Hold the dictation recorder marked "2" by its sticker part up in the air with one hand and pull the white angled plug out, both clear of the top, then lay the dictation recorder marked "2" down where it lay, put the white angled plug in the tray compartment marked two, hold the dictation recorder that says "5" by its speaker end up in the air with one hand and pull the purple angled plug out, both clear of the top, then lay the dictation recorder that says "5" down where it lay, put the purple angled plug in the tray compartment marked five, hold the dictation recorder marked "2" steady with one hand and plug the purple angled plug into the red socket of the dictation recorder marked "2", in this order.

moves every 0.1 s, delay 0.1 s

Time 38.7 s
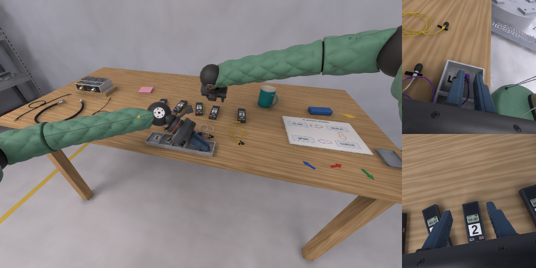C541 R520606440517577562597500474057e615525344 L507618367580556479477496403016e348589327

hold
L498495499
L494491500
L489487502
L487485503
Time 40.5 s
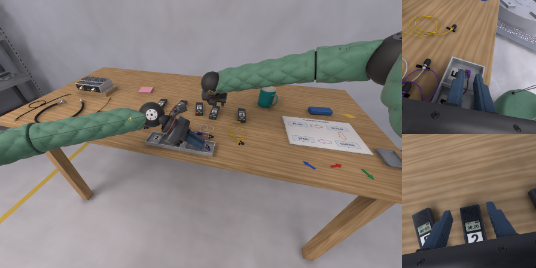C541 R521616445516577562597500474057e613532346 L504617368583555491488502401016e343587322

R502509505 L508503498e505504505
R502506503 L505501499
R501504501 L504500499
hold
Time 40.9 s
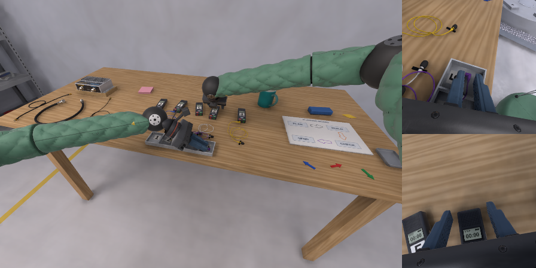C541 R522620447516577562597500475057e612534347 L507618367583555492489503401016e345587324

L501499498
R501498499500500500460 L500499499501499500484
R501498499500500500460
R501498499500500500460 L501498499500500500500
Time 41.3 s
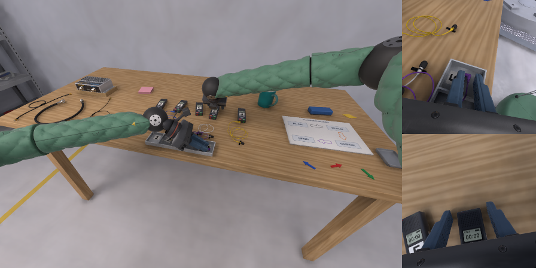C541 R522621447516577562597500475057e612534347 L507619367584554493490503401016e344587324

hold
R501499499500500500463
hold
L501498499
L501491499
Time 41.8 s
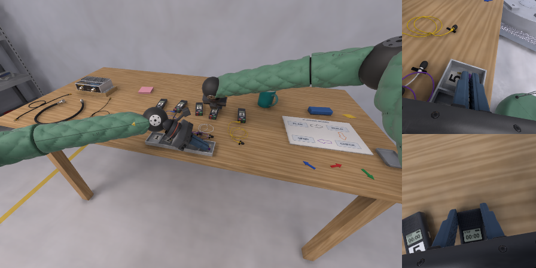C541 R522621447516577562597500475037e612534347 L507618367584554493490503401004e345587324

L501483502
L500477514501501501500
L500476528501502501500
L500484540500503501500
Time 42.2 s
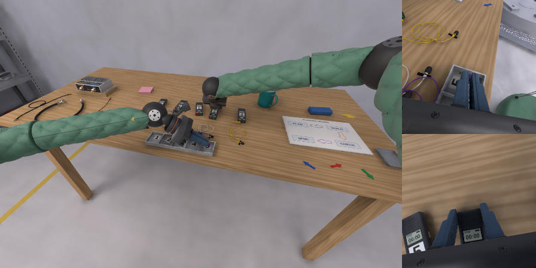C541 R522621447516577562597500475037e612534347 L507613370583555493489503401004e345585325

L500493547500503501500
L500499551501503501500e523505520
L500500550502503501500
L501502546501502502500
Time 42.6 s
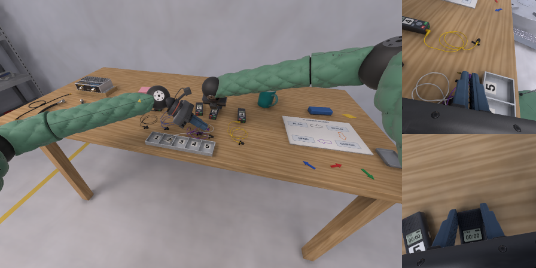C541 R522621447516577562597500475037e612534347 L506609389582556489484503401004e352585332

L502506541501501502500
L504510534
L505514527501500500500
L506514519
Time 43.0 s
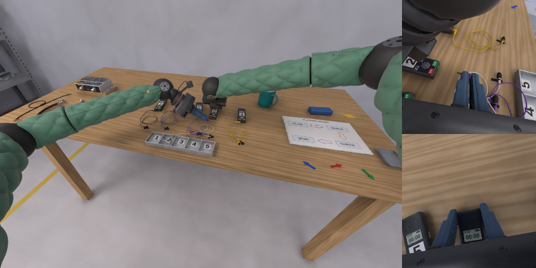C541 R522621447516577562597500475037e612534347 L507612407581557487482504402004e361587338

L505511514
L504507509
L502504506
hold
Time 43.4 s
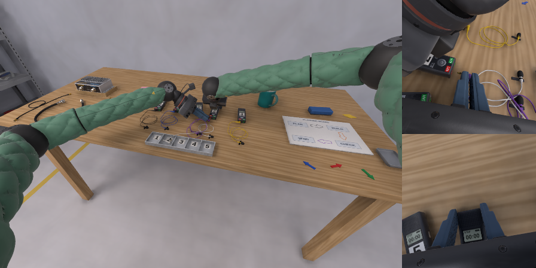C541 R522621447516577562597500475037e612534347 L508617414581557487482504402004e366590341

hold
hold
L501498500500501501500
L501498502
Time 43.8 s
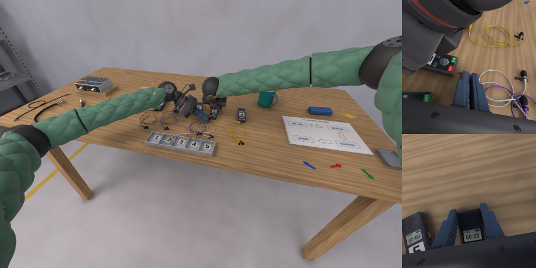C541 R522621447516577562597500475037e612534347 L509618415581557488482505402004e366591341

L502498502
L501498501
L501498501
L501498502
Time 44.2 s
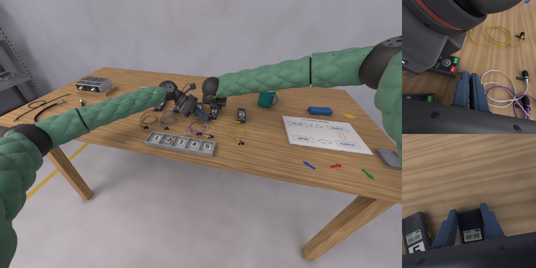C541 R522621447516577562597500475037e612534347 L509618416581558487481504402004e367590342

L502498503500501500500
L502499503
hold
L501498500501499500500
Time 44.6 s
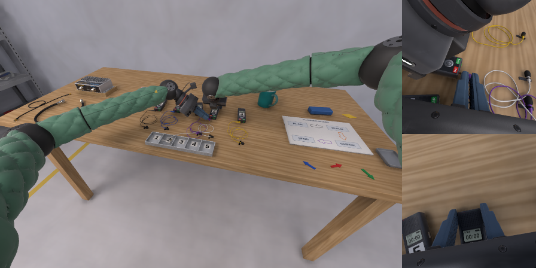C541 R522621447516577562597500475037e612534347 L509618417580558486480504402004e369591343

hold
R500499498
hold
L501498501502498499500
R500499497 L502498503503496499500
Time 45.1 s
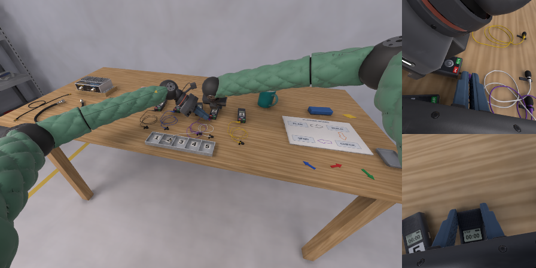C541 R522621447516577562597500475037e612534347 L509618417580558487480505402004e369590343

R499499496 L502498505504493499500
R499499495 L503498507506492499500e499498500
R499499494 L503498507506492498500
R498499492 L504498509506492498500
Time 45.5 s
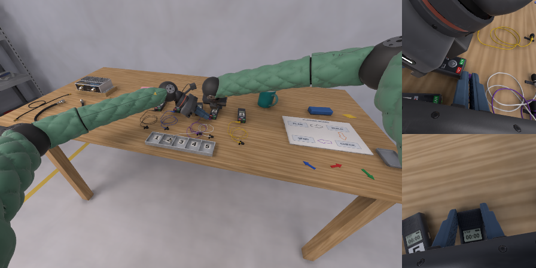C541 R522620447517576562597500474037e612534347 L510618419582557497489510401004e366589342

L503498509505493498500
L503499508504494499500
hold
R497500493
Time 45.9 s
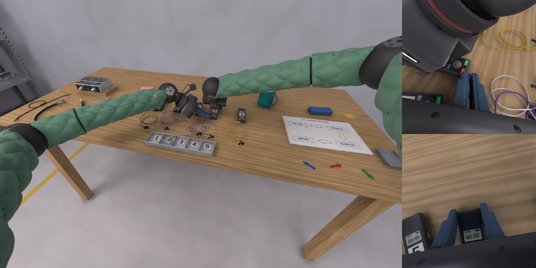C541 R522620447517576563597500474037e613534347 L510618420583556502493513401005e365589341

R497500494 L501498504501500500500
R498500496 L500498502498504501500
R499499497 L500498500497506501500
R500499498 L500498498497505501500
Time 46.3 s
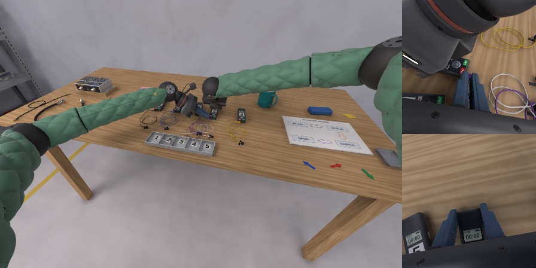C541 R522621447517577562597500474037e612534347 L510618420582557495488510401004e367589342

L500498498498503501500
hold
L501498500
hold
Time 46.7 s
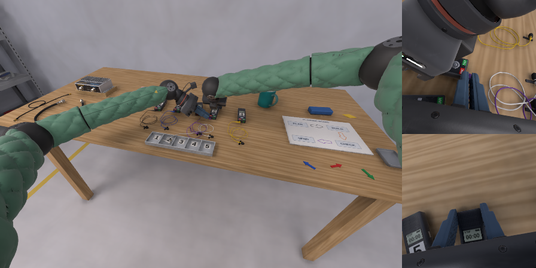C541 R522621447516577562597500475037e612534347 L510618420581558491484507402004e368590343

L501498501
hold
hold
hold
L501498500500499500510
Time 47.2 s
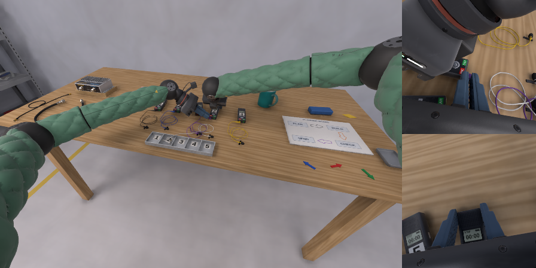C541 R522621447517577562597500474037e612534347 L510618420581558490483507402004e369590343

L501498500500499500509
hold
hold
hold
hold
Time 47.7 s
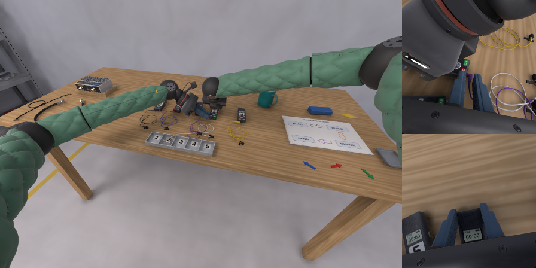C541 R522621447516577562597500475037e612534347 L510618420581558491484507402013e369589343

L498497499
L494493499
R500499499500500500520 L489487500
L484481501
L481475502
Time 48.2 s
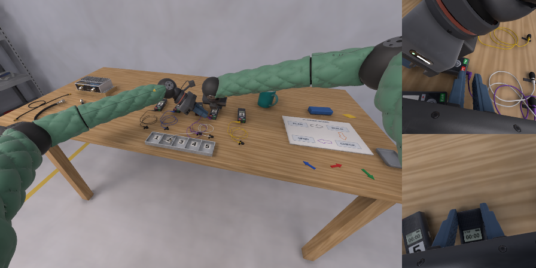C541 R521621446516577562597500475054e612534347 L506614420581558491484507402013e366588342

L479468501
R501494498 L477463501
R500488495 L478463502
R499481492 L482470501e496490499
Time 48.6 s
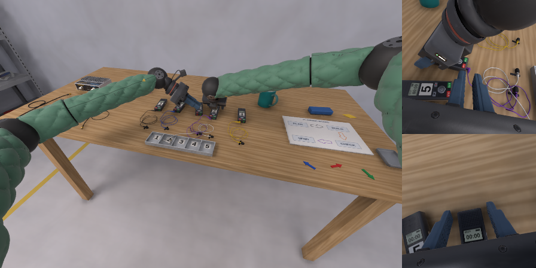C541 R522620446516577562597500475057e613534347 L498603421581558491484507401013e362583339

R499476489 L487478500e499492501
R501469487 L493486500e502498502
R506463484e507483493 Le505503504
R510459482e510480490
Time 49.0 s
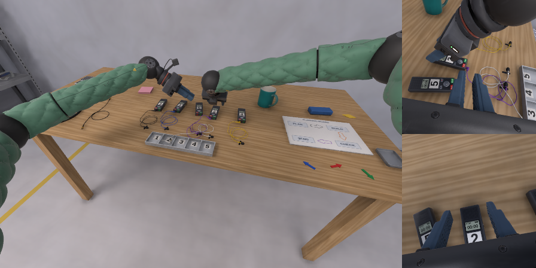C541 R521611442516577562597500475057e615528345 L492594422581558491484507402013e359579338

R511459482e512482489
R510463483e509486491
R508473488
R504484493
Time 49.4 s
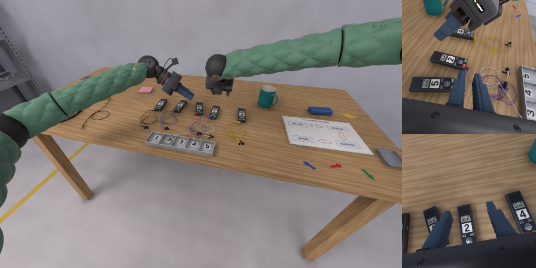C541 R525593435516577562597500475057e622517338 L492594422581558491484507402013e358579338

hold
hold
hold
L501498498
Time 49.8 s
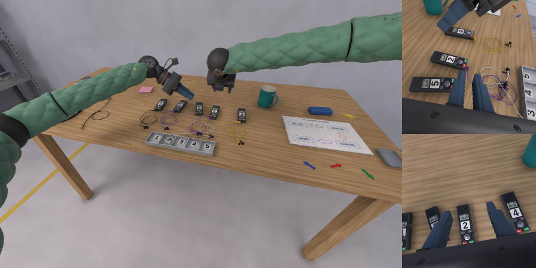C541 R526591434516577562597500475057e623516337 L492594422581558491484507402013e359579338

hold
hold
R501498499
hold
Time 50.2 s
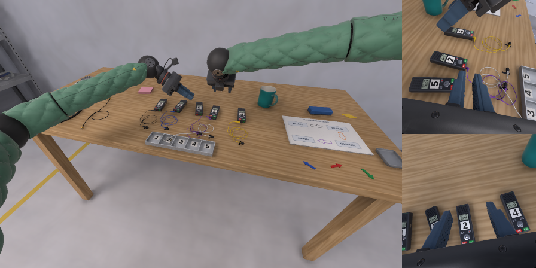C541 R526591434516577562597500475057e623516337 L492594422581558491484507402013e358579338

hold
hold
hold
hold
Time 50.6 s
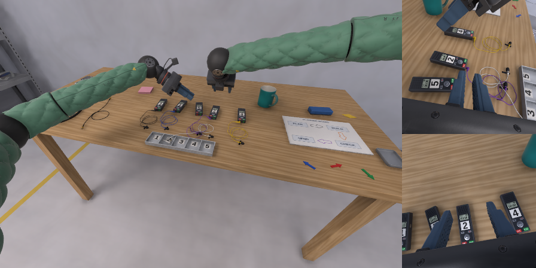C541 R526591434516577562597500475057e623516337 L492594422581558491484507402013e358579338

hold
hold
hold
hold
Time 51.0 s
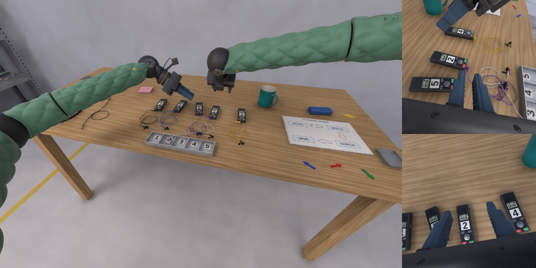C541 R526591434516577562597500475057e623516337 L492594422581558491484507402013e358579338

done
